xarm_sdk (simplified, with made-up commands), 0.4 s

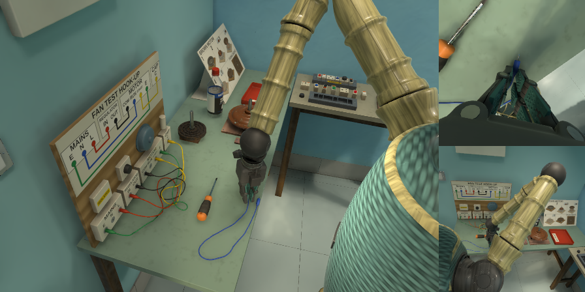R 484 -183 28, 4 -3 -100, -71 -71 0, 9. Camera 234 492 835, 36 -67 -65, -87 -49 2
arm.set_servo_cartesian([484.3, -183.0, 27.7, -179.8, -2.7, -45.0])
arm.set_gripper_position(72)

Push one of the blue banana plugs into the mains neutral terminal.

arm.set_servo_cartesian([502.3, -159.7, 94.5, -176.8, -4.2, -40.5])
arm.set_gripper_position(1)
